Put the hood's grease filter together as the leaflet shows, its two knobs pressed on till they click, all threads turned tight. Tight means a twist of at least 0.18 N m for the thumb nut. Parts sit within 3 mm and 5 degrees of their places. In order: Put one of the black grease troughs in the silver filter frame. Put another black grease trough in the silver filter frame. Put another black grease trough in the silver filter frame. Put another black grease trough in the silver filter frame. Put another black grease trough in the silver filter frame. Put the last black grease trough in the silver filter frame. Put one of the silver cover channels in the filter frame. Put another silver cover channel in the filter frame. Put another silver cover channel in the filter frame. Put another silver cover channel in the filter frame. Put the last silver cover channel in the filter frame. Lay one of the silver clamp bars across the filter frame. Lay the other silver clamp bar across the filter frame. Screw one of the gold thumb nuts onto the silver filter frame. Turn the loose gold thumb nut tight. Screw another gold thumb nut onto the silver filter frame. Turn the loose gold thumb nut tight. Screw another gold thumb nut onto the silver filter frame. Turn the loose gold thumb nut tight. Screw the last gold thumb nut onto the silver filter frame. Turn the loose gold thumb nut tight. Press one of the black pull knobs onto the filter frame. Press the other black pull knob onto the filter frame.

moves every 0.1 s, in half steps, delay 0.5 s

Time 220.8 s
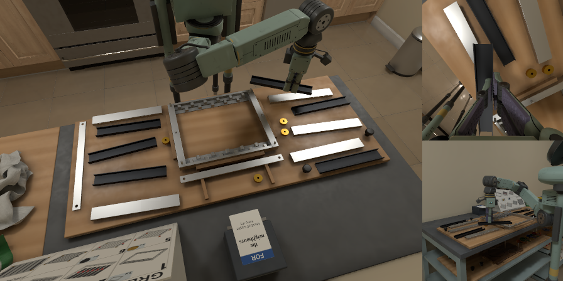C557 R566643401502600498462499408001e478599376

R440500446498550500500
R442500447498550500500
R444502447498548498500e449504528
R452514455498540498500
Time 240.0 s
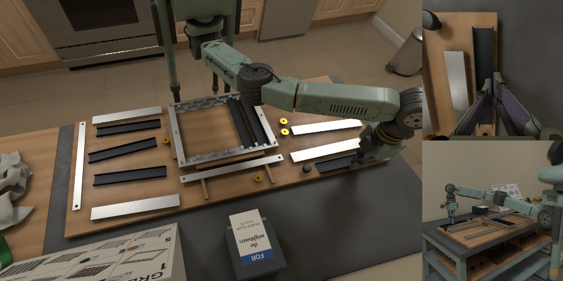C557 R612656338500600500524500403002e533615378

hold
R500472500
R496446501500502500500
R469436512500514500500
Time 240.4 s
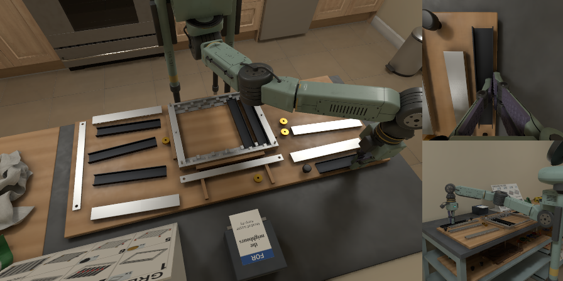C557 R612656338500600500524500403001e533615378

R440446520498526500500
R416466527498536498500
R401486534500544498500
R396498535502544498500e381502474
R399502534504544501500
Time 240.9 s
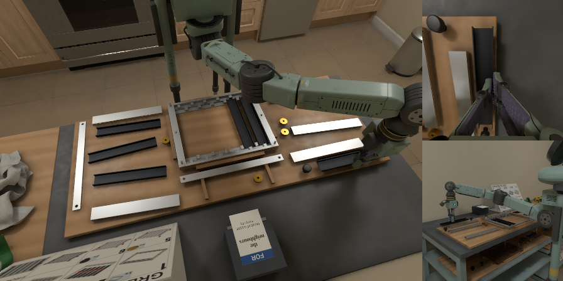C557 R611649339500600500522500402001e531610378

R398502535502546500500
R396500535500546498500
R396500535500546498500
R396500535502546498500
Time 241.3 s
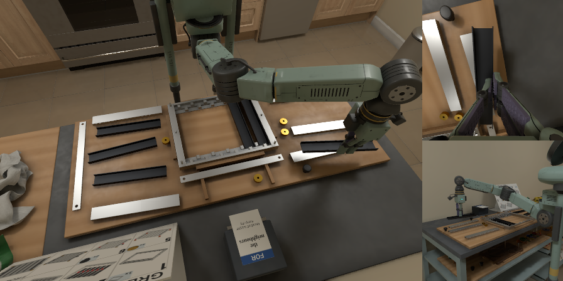C557 R592643345502600497494497400001e505608372

R396500535502546500500
R398500535502546500500
R396500535502548498500
R396500535500546498500
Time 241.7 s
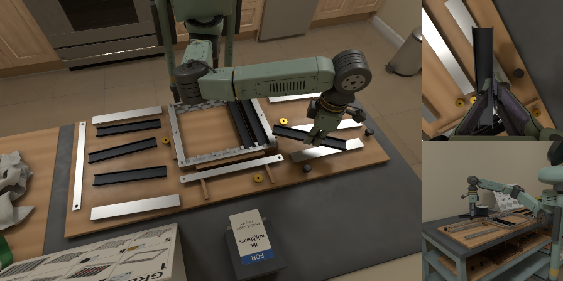C557 R573643351503600496466497406001e487607372

R396500535500546498500
R398502535502546500500
R396502535502546498500e410510567
R401502534500544498500
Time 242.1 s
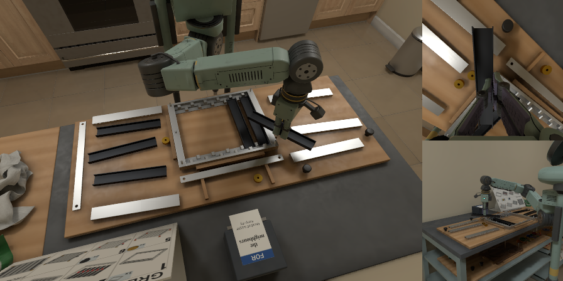C557 R549643360503600495433498426001e458605380

R416516529500538500500
R438528522502528500500
R467524511502516500500
R489512504
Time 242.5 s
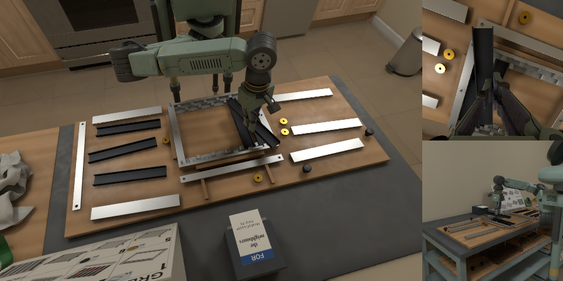C557 R527643367502600494412499452001e438605394

R500504500
hold
hold
hold
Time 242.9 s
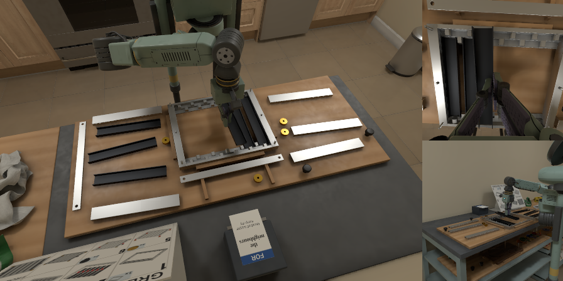C557 R511647372502600493403500475001e426609405

R500518500
R500534502498498502500
R499530506
R498514508500500500500
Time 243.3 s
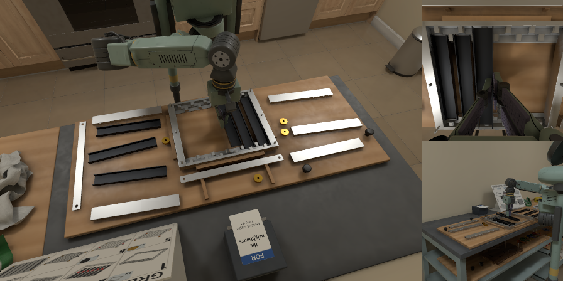C557 R510648372502600493403500476001e426609405

R499512504508500502500
R500516500514500503500
R500512500512500503500
hold
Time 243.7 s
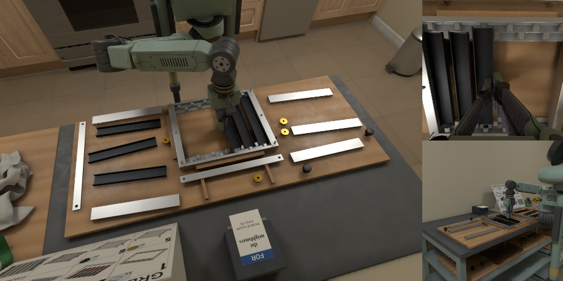C557 R510653373501600492403499475001e425611405

hold
R500502502500500502510
R500500502500500502503
R500498500
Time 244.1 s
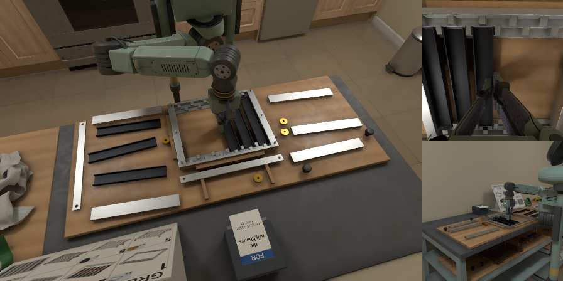C557 R510656373500600499403499476001e427611403

R500486500
R498470500500500498504
R486450499500508498500
R467440499500520500500
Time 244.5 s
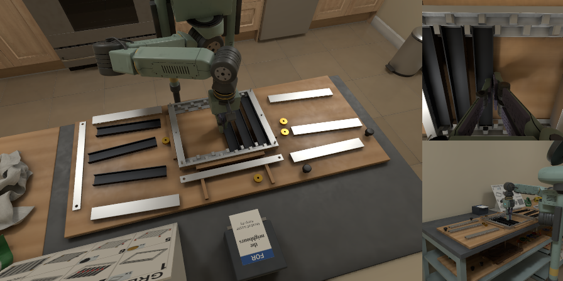C557 R510656373499600499403499476009e427611403

R435456498500536500500
R409482495500552500500
R395498494500560500500e449508583
R393500493502560500500e456510583
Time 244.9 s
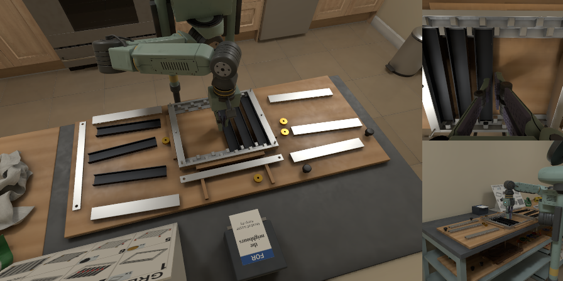C557 R509650373500600499402500478012e427609404

R393500493502560500500e462508582
R391500493500562500500e474484593
R393500495500562500500e485466597
R395500496500560502500
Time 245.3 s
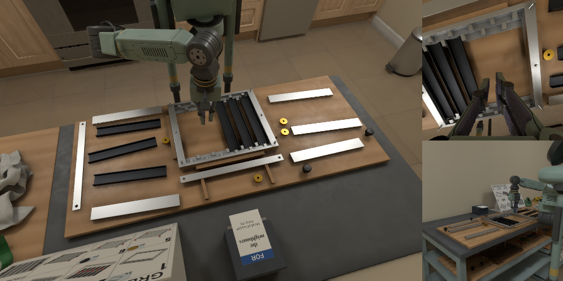C557 R492644372500600499401500512012e418607419

R393500493500562502500
R393500493500560500500
R395500494500560500500
R397500494500560502500
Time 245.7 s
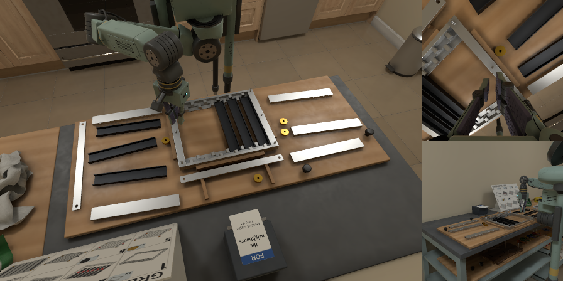C557 R469644371500600500416500554012e412605438

R405500496500554502500
R415500496500548502500
R449500497500530500500
R478500497
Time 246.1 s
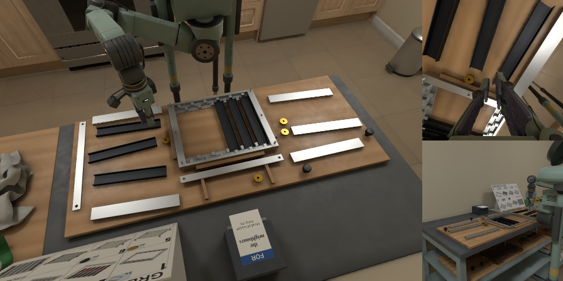C557 R445644370501600500449501586012e411603451

R496500499500502502500
hold
hold
hold
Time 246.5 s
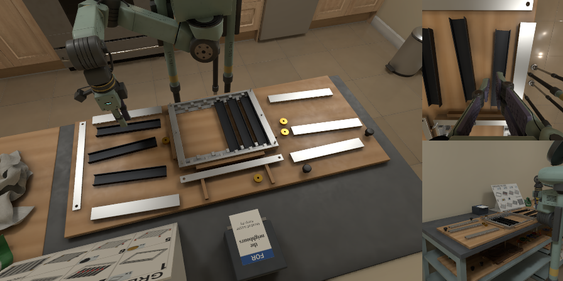C557 R429644369501600500479500598012e411602455

R500516498
R500532498
R502544498
R502546500
